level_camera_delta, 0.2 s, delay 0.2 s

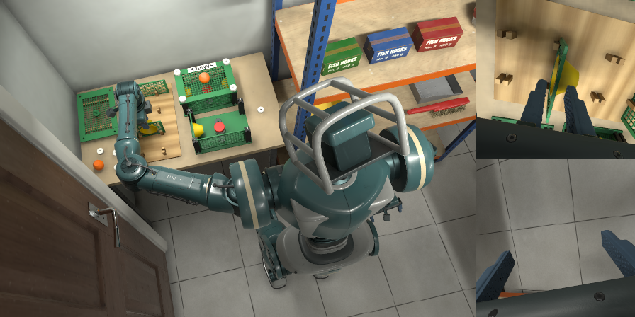R 545 1770 470, 31 92 -23, -93 24 -28, 110. L -404 1298 698, 0 100 0, -18 0 98, 24. Base. Camera 2205, -5 92 39, 100 5 0

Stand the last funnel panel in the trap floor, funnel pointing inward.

L500509500500500500476 B500500500
